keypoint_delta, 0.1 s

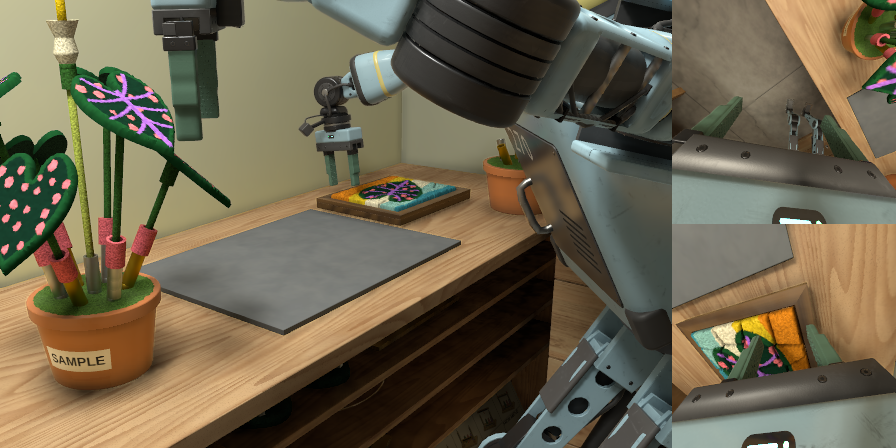R 12 405 1682, 11 99 -11, -71 15 69, 61. L -126 97 664, 0 100 1, -4 -1 100, 110. Base. Camera 470, 0 29 96, 100 2 0

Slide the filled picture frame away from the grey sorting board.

R507496484526496477468504531 L500500500
